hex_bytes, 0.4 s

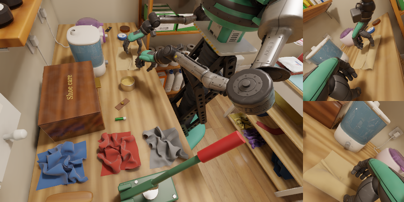R -63 555 834, -7 100 1, -98 -7 -17, 54, tips 15 12 124, 21 81 126, 4 81 125, -12 82 121, -28 83 109. L 19 513 640, -18 97 16, 72 24 -65, 24, tips 15 -27 125, 21 -67 126, 4 -67 125, -13 -67 122, -27 -69 109. Base. Camera 614, 7 78 63, 100 -10 0

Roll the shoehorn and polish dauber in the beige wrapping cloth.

7FE7668BC6BA8168406EB800800800800800800800800800800800800800800800800800800800800800C00800800800800800800800800800800800800800800800800800800
